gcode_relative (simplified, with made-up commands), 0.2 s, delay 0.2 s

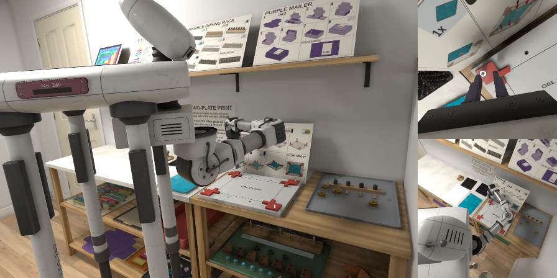R 437 554 863, 0 0 -100, 52 -85 0, 26. Base. Camera 238 -739 1326, 5 97 -23, 99 -7 -7

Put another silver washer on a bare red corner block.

G91 G1 X36.1 Y-31.1 Z0.0 A0.2 B0.0 C-5.6 S21.6
